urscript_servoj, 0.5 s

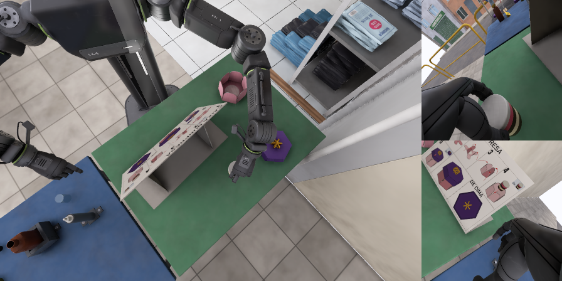R joints 65 69 -64 117 87 -60 -5, 476 -217 963, 0 0 -100, 64 77 0, 45, tips 13 0 101, 13 79 102, 5 37 62, -8 34 56, -18 33 50. L joints 72 55 -75 71 99 -53 -32, 620 324 898, 0 0 -100, -76 64 -1, 51, tips 13 -8 104, 21 -72 106, 5 -71 105, -9 -34 48, -18 -35 43. Torso joints 693. Base. Camera 706 186 1652, -27 10 -96, 26 96 2
servoj([1.1419, 1.2035, -1.1097, 2.0449, 1.5157, -1.0459, -0.0874]) # right
rq_move(113) # right
set_thumb([0.013, 0.000, 0.101]) # right
set_index([0.013, 0.079, 0.102]) # right
set_middle([0.005, 0.037, 0.062]) # right
set_ring([-0.008, 0.034, 0.056]) # right
set_little([-0.018, 0.033, 0.050]) # right
servoj([1.2541, 0.9561, -1.3116, 1.2380, 1.7252, -0.9282, -0.5549]) # left
rq_move(93) # left
set_thumb([0.013, -0.008, 0.104]) # left
set_index([0.021, -0.072, 0.106]) # left
set_middle([0.005, -0.071, 0.105]) # left
set_ring([-0.009, -0.034, 0.048]) # left
set_little([-0.018, -0.035, 0.043]) # left
set_torso([0.693])
set_base([0.000, 0.000, 0.0000])

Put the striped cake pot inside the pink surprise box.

rq_move(111) # right
servoj([1.2856, 1.2506, -1.2758, 1.4191, 1.9060, -1.0741, -0.7505]) # left
rq_move(139) # left
set_thumb([0.013, -0.020, 0.104]) # left
set_index([0.020, -0.065, 0.105]) # left
set_middle([0.005, -0.064, 0.104]) # left
set_ring([-0.009, -0.035, 0.048]) # left
